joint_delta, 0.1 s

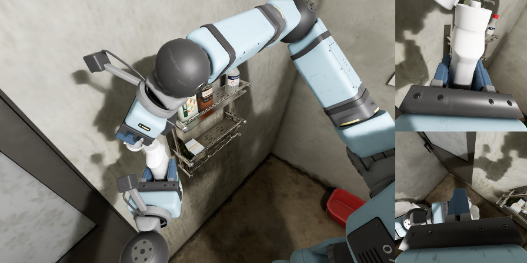R joints -37 143 61 99 93 -65 -121, 645 -219 1636, 70 1 -71, 1 -100 1, 0. L joints 96 9 -89 82 -4 16 -79, 603 -219 1523, 1 -100 0, -100 -1 1, 39. Torso joints 546. Camera 486 16 1867, 8 -72 -69, -100 -3 -8

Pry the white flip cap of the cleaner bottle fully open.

R506497498510490504513540 L500500502502497499495490
